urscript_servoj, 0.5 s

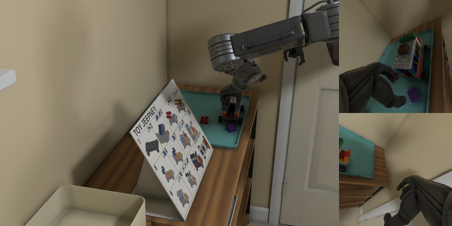R joints 21 65 -40 127 28 -73 64, 451 -278 977, 0 0 -100, 99 -17 0, 40, tips 13 3 97, 13 75 98, 5 37 62, -8 34 55, -18 33 50. L joints 70 40 -111 110 20 -57 89, 477 111 884, 0 0 -100, -98 18 0, 41, tips 13 -13 105, 20 -66 105, 5 -66 105, -8 -33 56, -18 -33 50. Torso joints 832. Base. Camera -464 1382 1570, 65 -64 -41, -71 -71 -1
servoj([0.3617, 1.1309, -0.6981, 2.2180, 0.4901, -1.2784, 1.1208]) # right
rq_move(128) # right
set_thumb([0.013, 0.003, 0.097]) # right
set_index([0.013, 0.075, 0.098]) # right
set_middle([0.005, 0.037, 0.062]) # right
set_ring([-0.008, 0.034, 0.055]) # right
set_little([-0.018, 0.033, 0.050]) # right
servoj([1.2290, 0.7038, -1.9385, 1.9115, 0.3545, -1.0007, 1.5540]) # left
rq_move(125) # left
set_thumb([0.013, -0.013, 0.105]) # left
set_index([0.020, -0.066, 0.105]) # left
set_middle([0.005, -0.066, 0.105]) # left
set_ring([-0.008, -0.033, 0.056]) # left
set_little([-0.018, -0.033, 0.050]) # left
set_torso([0.832])
set_base([0.000, 0.000, 0.0000])

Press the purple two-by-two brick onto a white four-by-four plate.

set_thumb([0.014, 0.003, 0.097]) # right
set_ring([-0.008, 0.034, 0.056]) # right
servoj([1.1068, 0.6445, -1.9466, 1.7453, 0.2427, -0.8970, 1.5981]) # left
rq_move(124) # left
set_thumb([0.013, -0.012, 0.105]) # left
set_index([0.021, -0.066, 0.105]) # left
set_ring([-0.009, -0.033, 0.055]) # left
set_little([-0.017, -0.033, 0.050]) # left
set_base([0.000, 0.000, -0.0002])
